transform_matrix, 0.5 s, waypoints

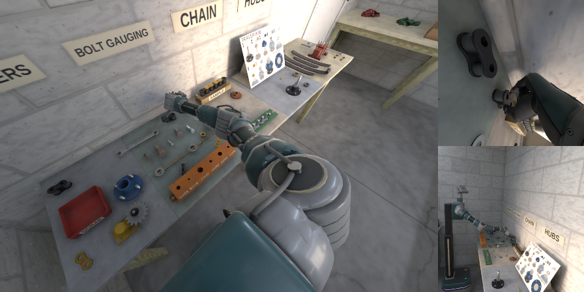R 732 -379 34, -3 -65 -76, 100 -5 0, 8, tips 15 30 124, 16 64 125, 7 43 68, -10 40 61, -21 40 55. Base. Camera 106 -52 636, 40 -37 -84, -68 -73 0
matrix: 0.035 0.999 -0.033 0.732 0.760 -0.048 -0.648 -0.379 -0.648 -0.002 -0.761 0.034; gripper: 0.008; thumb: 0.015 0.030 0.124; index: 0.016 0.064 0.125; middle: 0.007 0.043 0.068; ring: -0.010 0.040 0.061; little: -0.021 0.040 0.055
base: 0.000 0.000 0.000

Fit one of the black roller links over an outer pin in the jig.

matrix: 0.035 0.999 -0.033 0.733 0.760 -0.048 -0.648 -0.380 -0.649 -0.003 -0.761 0.045; gripper: 0.000; thumb: 0.017 0.049 0.118; index: 0.019 0.046 0.119; middle: 0.007 0.043 0.064; ring: -0.010 0.041 0.056; little: -0.021 0.041 0.052
